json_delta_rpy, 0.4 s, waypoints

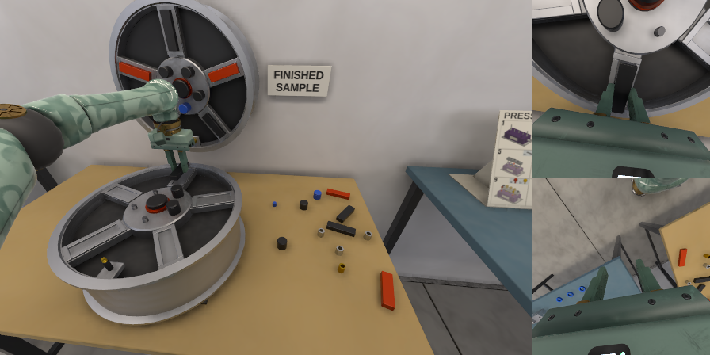R 391 -421 282, 1 0 -100, 0 100 0, 50. L 602 486 191, -1 0 -100, -27 96 1, 25. Base. Head 21 34. Camera 194 32 527, 77 30 -56, 37 -93 0

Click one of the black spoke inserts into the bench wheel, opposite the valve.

{"right": {"position": {"x": 0.0, "y": -0.2, "z": 0.0}}, "left": {"position": {"x": 0.0, "y": -0.5, "z": -2.8}, "rotation": {"roll": 0.0, "pitch": 0.0, "yaw": 0.4}, "grip": 0.14}, "base": {"forward": 0.0, "left": 0.1, "turn_left": 0.0}, "head": {"pan": 0.1, "tilt": 0.1}}
